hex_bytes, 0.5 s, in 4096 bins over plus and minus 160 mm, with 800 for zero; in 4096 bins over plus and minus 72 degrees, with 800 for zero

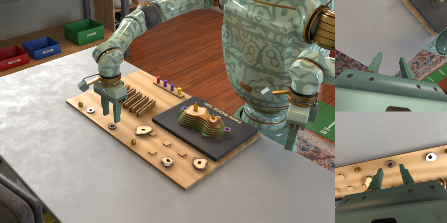R -160 695 998, -1 100 0, -71 -1 70, 45. L 343 611 786, -1 100 0, 35 0 94, 48. Base. Camera 755, 2 56 83, 100 -3 0

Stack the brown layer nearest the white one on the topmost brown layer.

8027FC8A58057FB7EB9668008008008008008008FD800800800
